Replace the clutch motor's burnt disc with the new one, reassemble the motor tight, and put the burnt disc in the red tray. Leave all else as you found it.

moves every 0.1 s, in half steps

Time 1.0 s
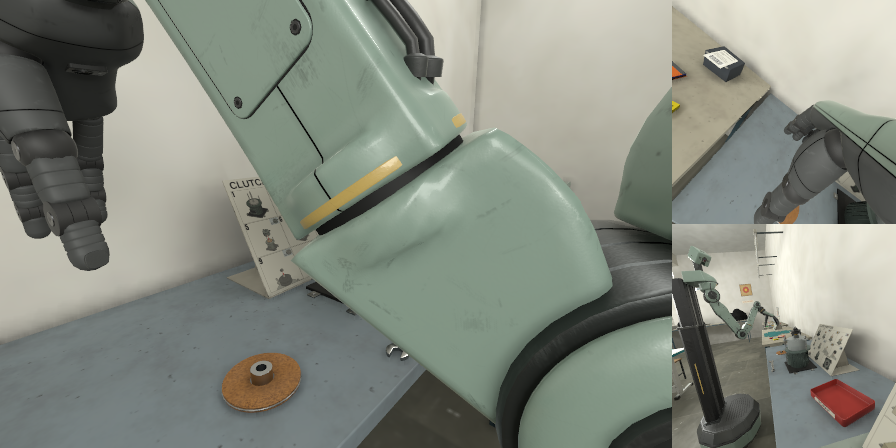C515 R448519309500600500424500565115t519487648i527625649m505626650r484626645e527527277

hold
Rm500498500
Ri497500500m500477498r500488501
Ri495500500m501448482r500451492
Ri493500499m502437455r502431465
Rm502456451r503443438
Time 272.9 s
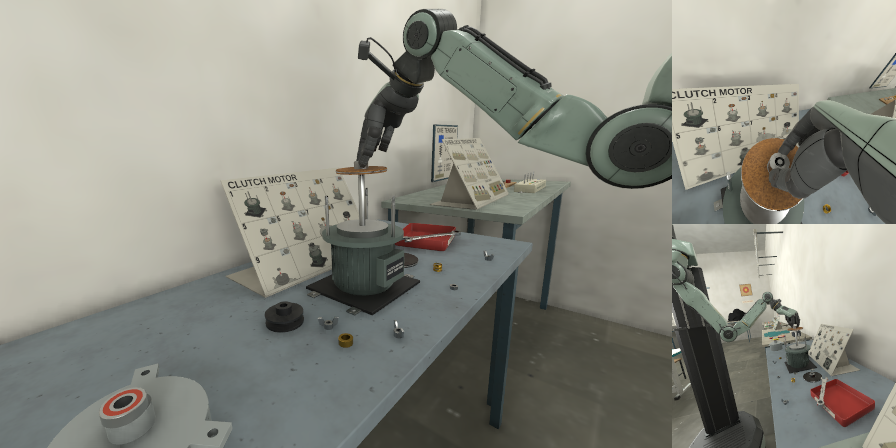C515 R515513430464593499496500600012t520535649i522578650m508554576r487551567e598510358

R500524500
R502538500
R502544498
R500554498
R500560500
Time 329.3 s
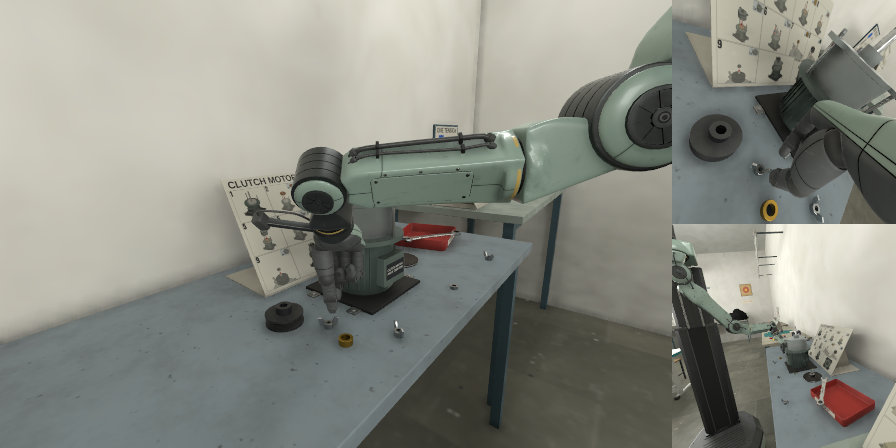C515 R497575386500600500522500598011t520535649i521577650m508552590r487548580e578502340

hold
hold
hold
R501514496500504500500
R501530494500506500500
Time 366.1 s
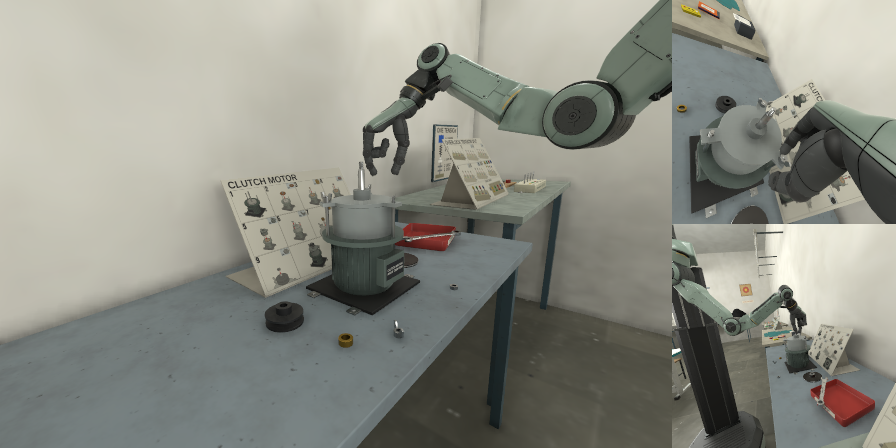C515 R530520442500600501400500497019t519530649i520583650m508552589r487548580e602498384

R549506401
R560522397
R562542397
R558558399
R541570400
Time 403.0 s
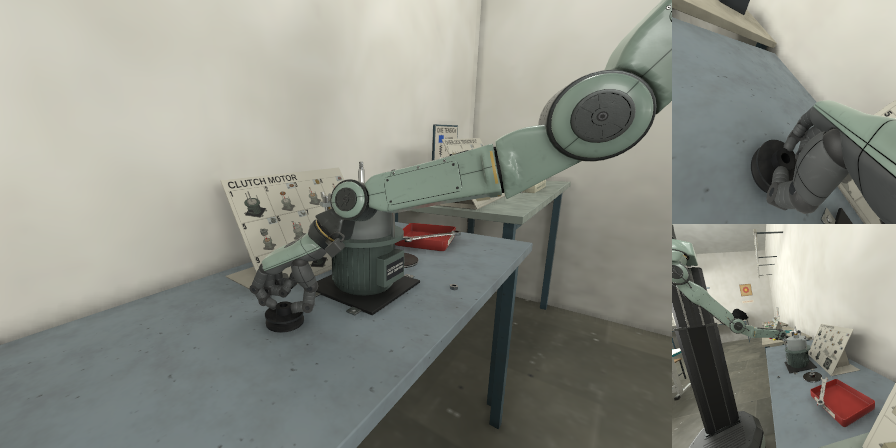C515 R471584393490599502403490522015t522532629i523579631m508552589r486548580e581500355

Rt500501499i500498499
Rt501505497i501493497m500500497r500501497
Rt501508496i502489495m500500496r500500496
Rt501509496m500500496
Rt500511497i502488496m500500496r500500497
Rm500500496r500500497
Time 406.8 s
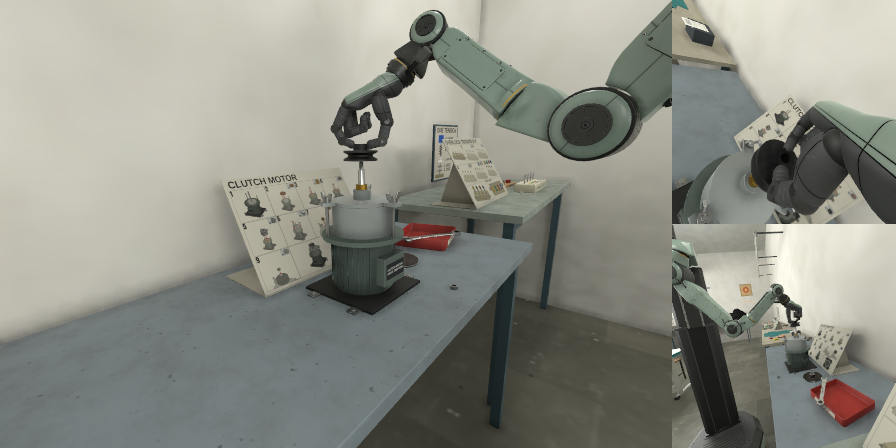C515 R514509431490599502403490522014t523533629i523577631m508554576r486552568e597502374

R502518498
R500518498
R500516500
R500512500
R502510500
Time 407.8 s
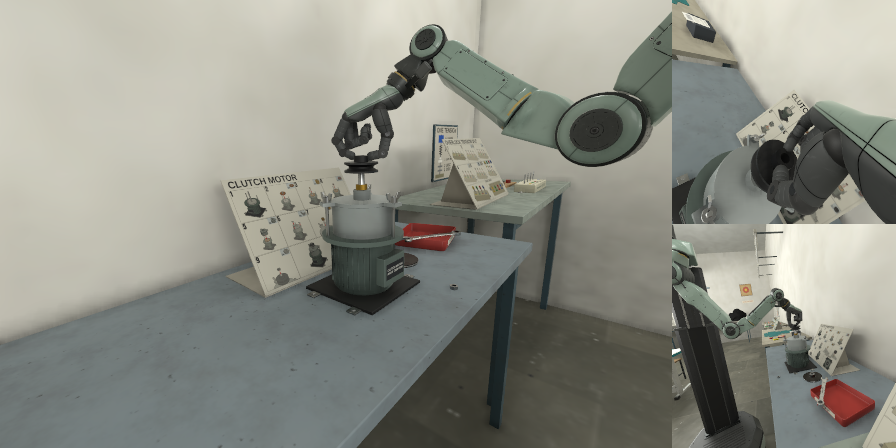C515 R514514431490599502403490522014t523533629i523577631m508554576r486552568e599504372

R500500500
R500512500
R500522500
R500524500
R500520500
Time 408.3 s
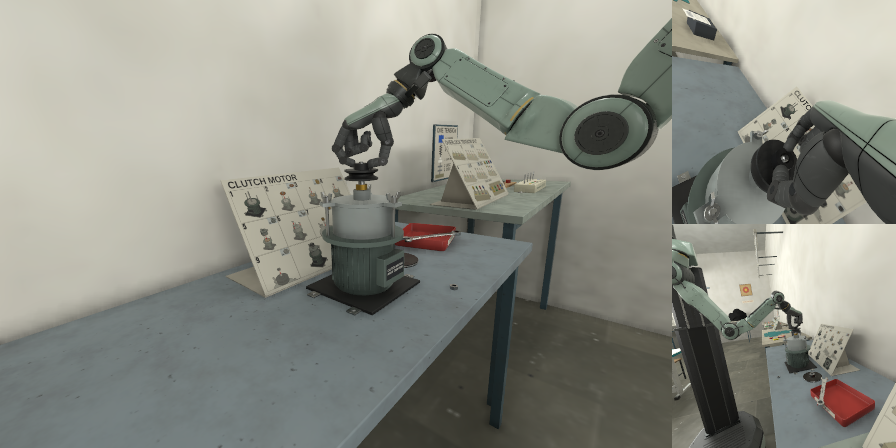C515 R514519431490600502403490522014t523533629i523577631m508554576r486552568e600505371

R500516500
R500512500
hold
hold
R500500500t500508496i502491496
Rt500503499i501497499
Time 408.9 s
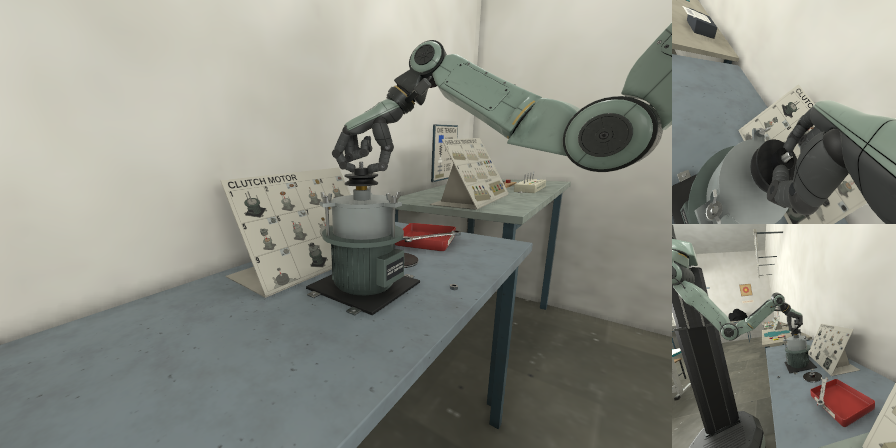C515 R514521431490599502403490522014t523533629i523577631m508554576r486552568e601506370

Rt500499500i499500500
R500502498i499500500
Rt500499500i500500499
Rt500499500i500501500
R500500500t500496500i500503499
Rt500492501i499508500m500499504r500498503
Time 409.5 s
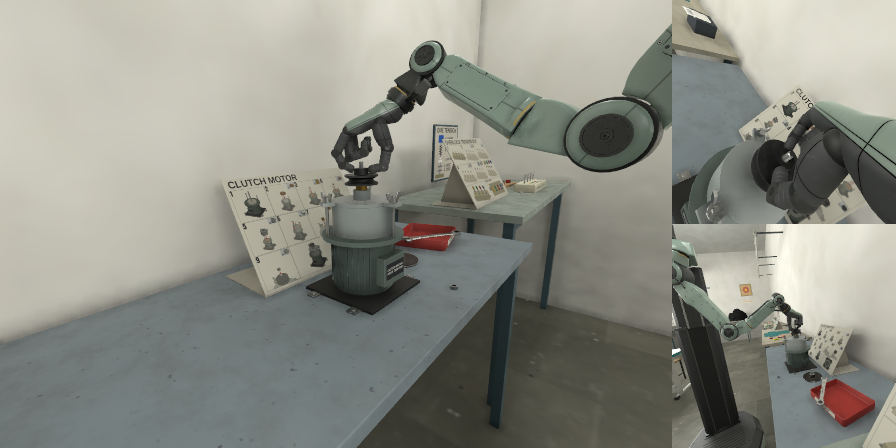C515 R514521431490599502403490522018t523530630i523580631m508554576r486552568e601506370

Rt499494499i499508499m500498508r500497507
Rt499499499i499504500m500498509r500497508
Rm500500507r500499507
R500500500i500499500m500500505r500499505
Rt500501500r500500503
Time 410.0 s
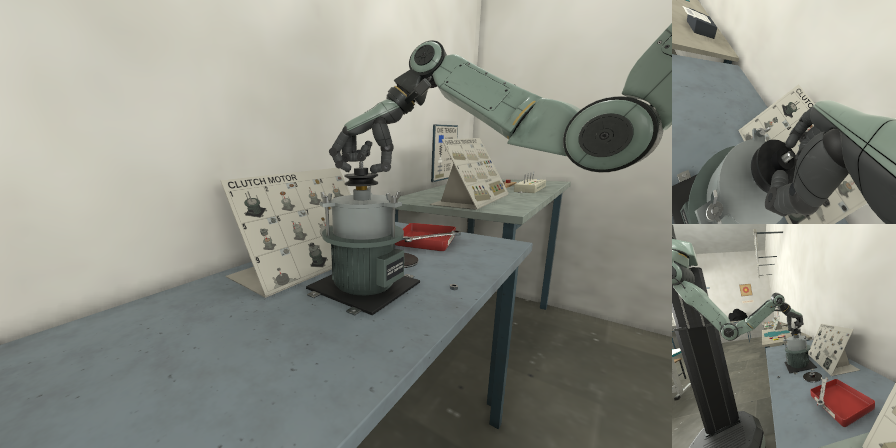C515 R514521431490599502403490522025t522526629i522586631m508552587r487549578e601506370

Rm500500502
R500496500r500500501
R500484500
R502472500
R508460499500494500500
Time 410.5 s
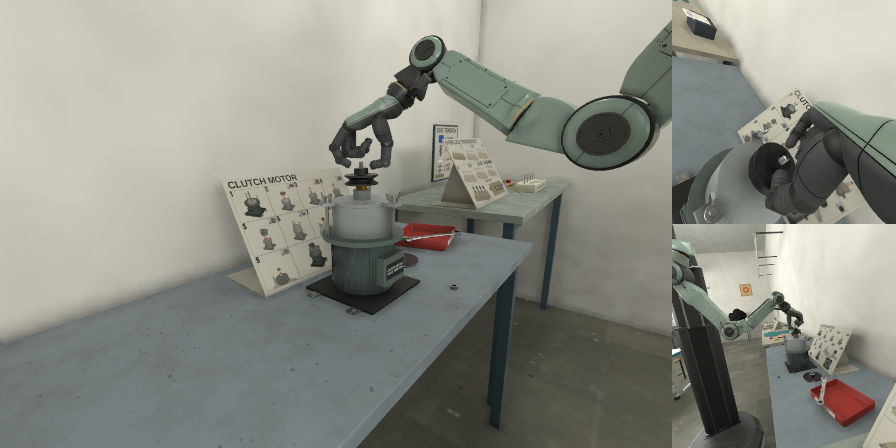C515 R514518431490599502403490522024t522527629i522586630m508552589r487548580e600505371

R519454496500486500500
R553454493500476500500
R588464489498468500500
R608496488498464500500
R617534485498462498500
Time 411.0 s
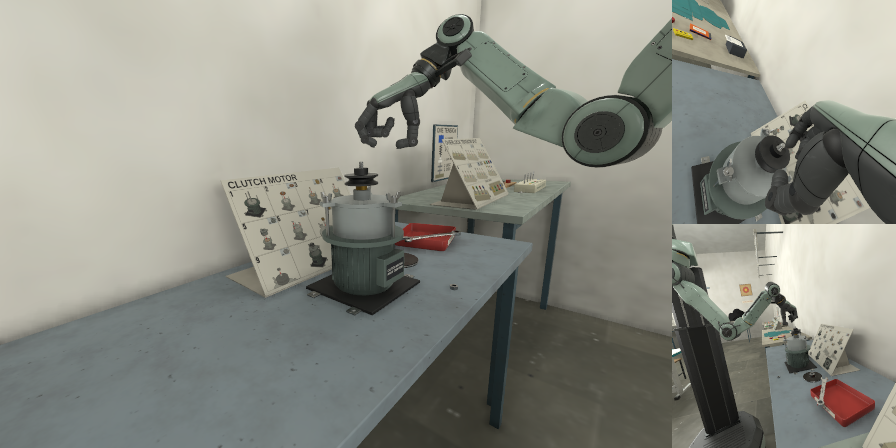C515 R531509428489599501401489498024t522527629i522586630m508552589r487548580e606505375

R607566486498462498500
R590588488498462498500
R576604490498462498500
R564612492498462498500
R551618495498462498500
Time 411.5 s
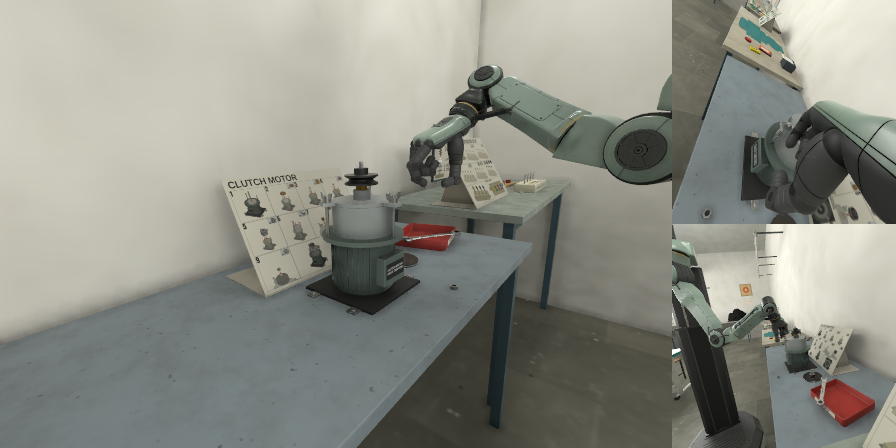C515 R555534425490599497408489463024t522527629i522586630m508552589r487548580e619512370

R541620495498462498500
R529620496500464498500
R521618497500466498500
R514608498500468500500
R510596499502470500500
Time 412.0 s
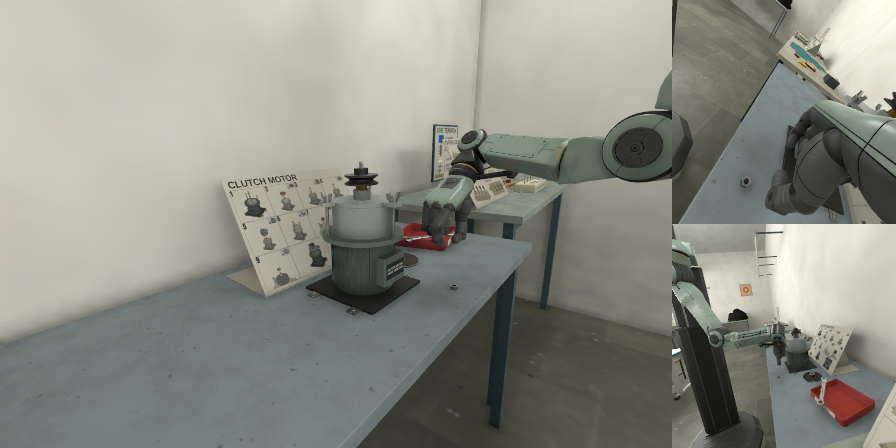C515 R563567423492599492426489434024t522527629i522586630m508552589r487548580e619510373

R506576501502478498500
R502554500502484498500
R500538500502490500500
R500530498502494500500
R500518500
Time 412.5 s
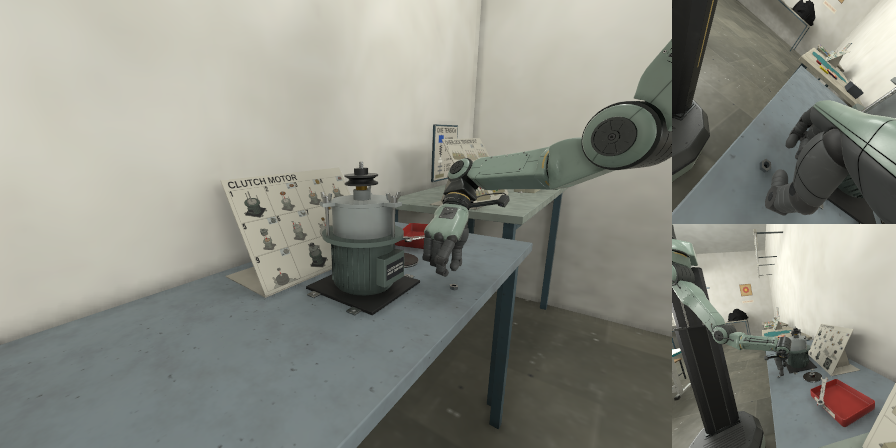C515 R563582423493599492436489424024t522527629i522586630m508552589r487548580e616506379

R500506500
hold
R500500500
Rt500501500i500499500
R504508497t500504500i500495500
R509518493500502500500t501504499i501496499r500500499
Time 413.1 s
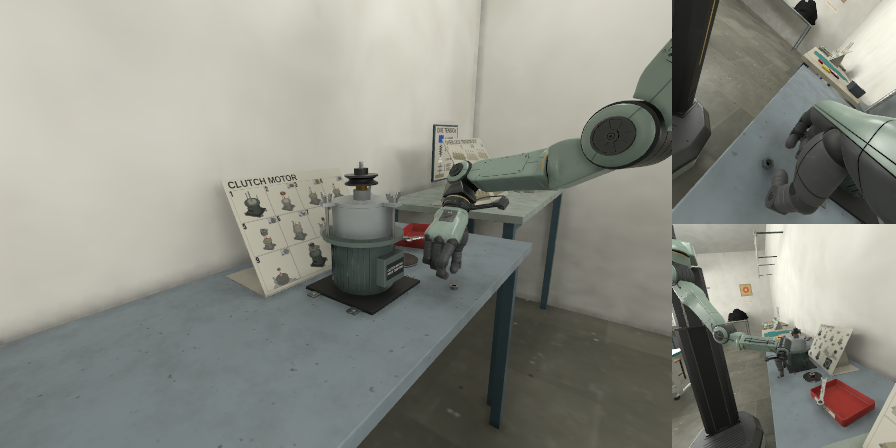C515 R564583423493599492436490423022t522528629i522584630m508552589r487548580e616506379

R511524491t500499500i500499500r500501500
R509522493500502500500t500501500i500499500r500500501
R504518497t500504499i501494499m500500499r500500499
R502516500500502500500t500499500i500499500m500500501r500499500
R500512500t500501500m500500501
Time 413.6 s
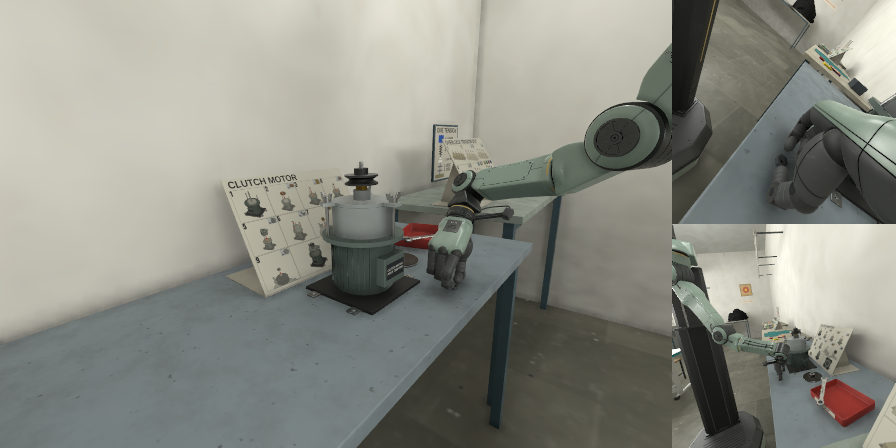C515 R566589422493599492435490425015t522531628i523579630m508552589r487548579e617507378

R500510500500502500500r500500501
R500508500
hold
Rt500500501
Rt500499502
Rt499500502i500499500
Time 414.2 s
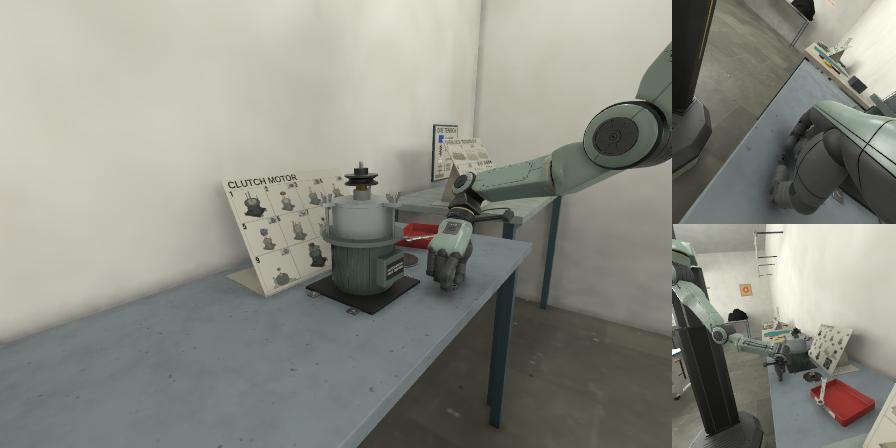C515 R566590422494600493434490425016t523532628i523581630m508552590r487548580e617506379

Rt499503501i500496500
Rt500504501i501495500
Ri501495500
Ri500495500
Rt500502501i500495501
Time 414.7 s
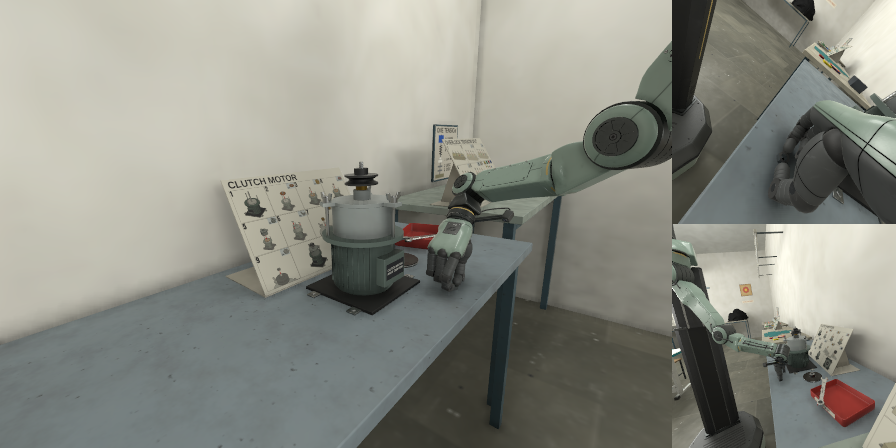C515 R566590422494600493434490425008t522536628i524574630m508552590r487548580e617506379

Rt500502501i501495500
Rt500503501i501495500
Rt500503501i501495500
Rt500499500i500499499m500500499r500500499
Rt500501499i500497497m500500497r500500497
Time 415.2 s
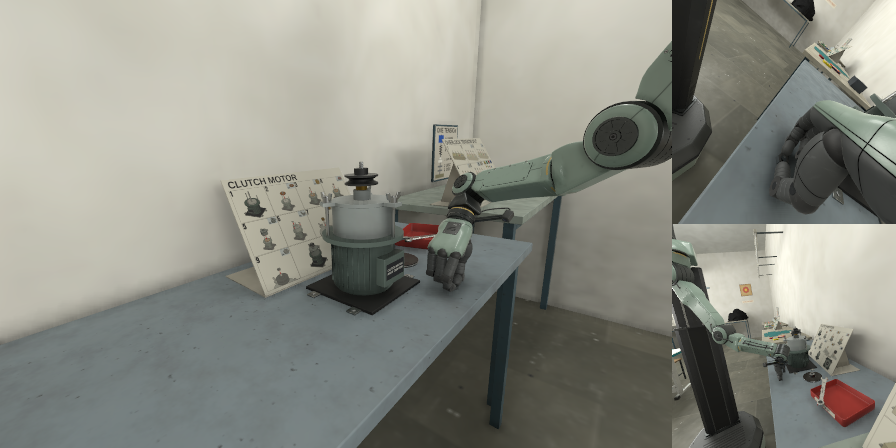C515 R566590422493600493434490425005t522538628i524570631m508552589r487548580e616506379

Rt500502499m500499496r500500496
Rt501504499i501496498m500500496r500500496
Rm500500496r500500496
Rm500500496r500500497
R501498496i500496499m500500496r500500497
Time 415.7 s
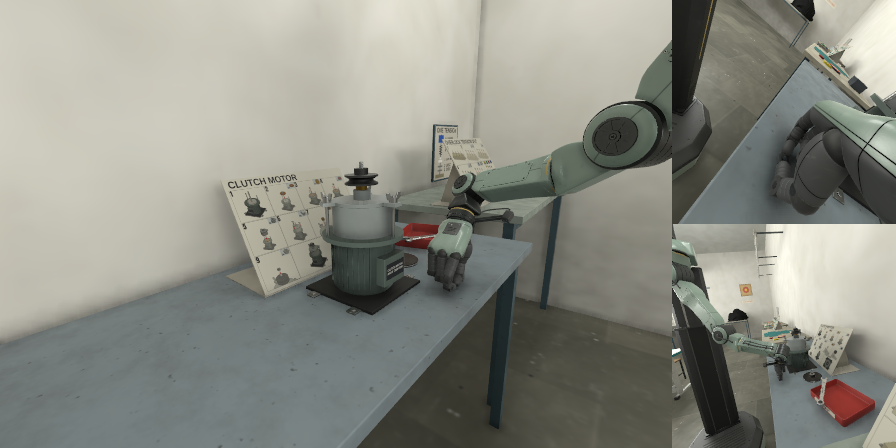C515 R566590422493600492434490425004t522538627i525570630m508552582r487548573e616506379

R501490496m500500496r500501497
R500478500
R500470502t500504499i501495498m500500496r500501497
R500452500
R496430501500502500500
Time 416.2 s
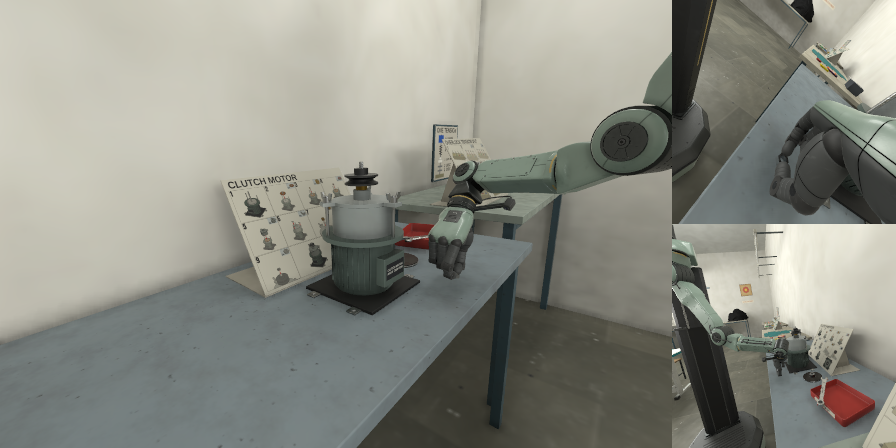C515 R565581422493599493434490425004t522538628i524569630m508552577r487550569e618508376

R487412510500508500500m500502499r500502498
R478398517498512500500
R468396526498512500500
R461400535498514500500
R454404542498512500500
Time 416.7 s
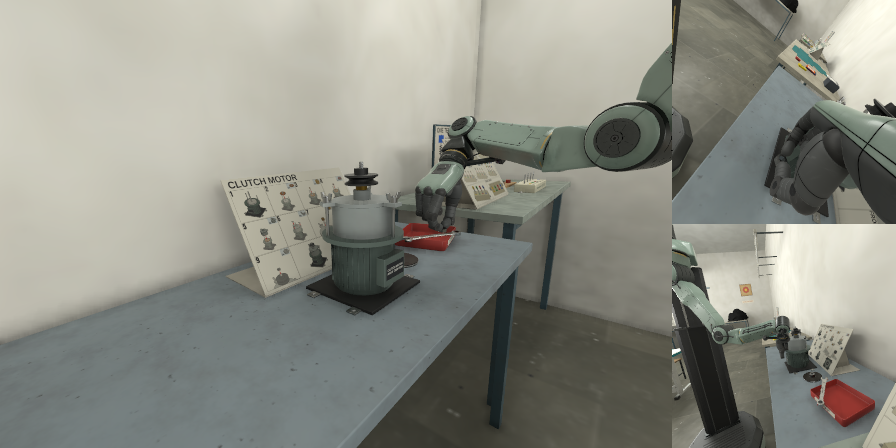C515 R557553429493599493426490434005t522538628i525569630m508554576r486552567e616507378

R452410546500508500500
R445412549500500500500
R441414551500494500500
R440422547500486502500
R439428538500480502500
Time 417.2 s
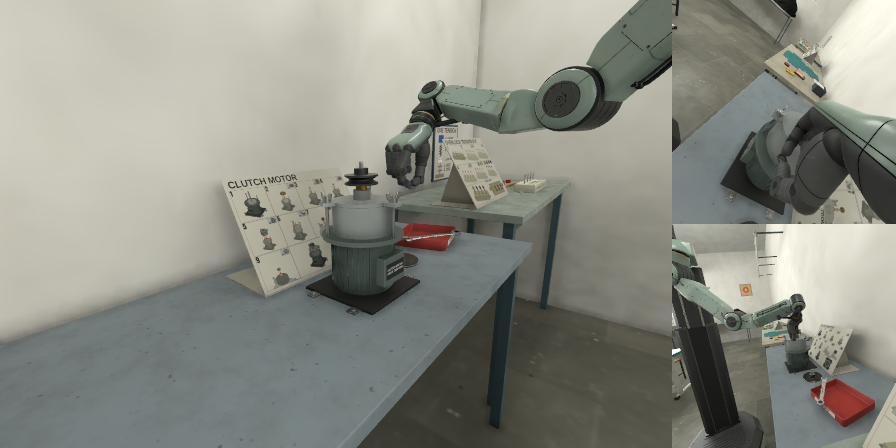C515 R542530442493599492430489429005t522538628i525569630m508554576r486552567e604491394

R438432526500478500500
R438440512500476500500
R437446504502474500500
R431448485502472500500
R422448462500468500500
